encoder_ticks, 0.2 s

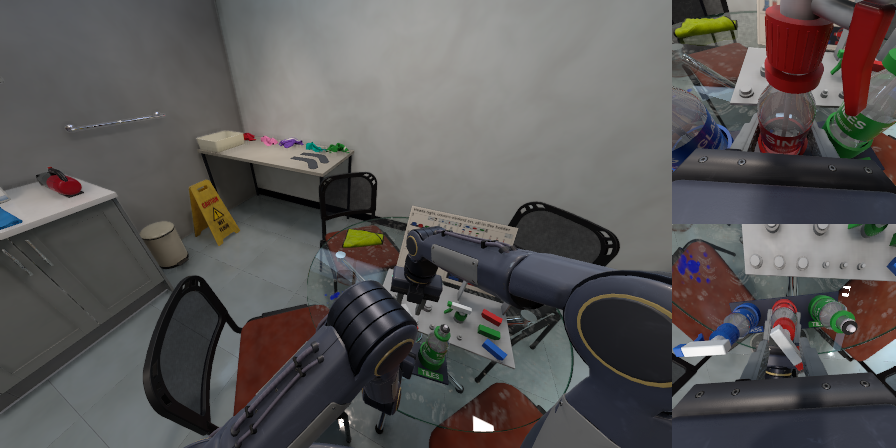R joints -34 26 -21 98 -12 63 30, 447 -133 230, 0 0 -100, -17 -99 0, 40. L joints -58 70 -13 115 36 -53 -8, 448 -133 70, 83 -31 -47, -36 -93 0, 57. Torso joints 477. Base. Camera 60 10 758, 81 11 -57, 13 -99 0
1657,2340,1804,3160,1917,2769,2386,40,1384,2841,1904,3361,2452,1448,1956,57,477,0,0,2048

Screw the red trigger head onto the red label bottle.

1708,2351,1858,3179,1893,2737,2161,40,1384,2841,1904,3361,2453,1448,1956,51,477,0,0,2048
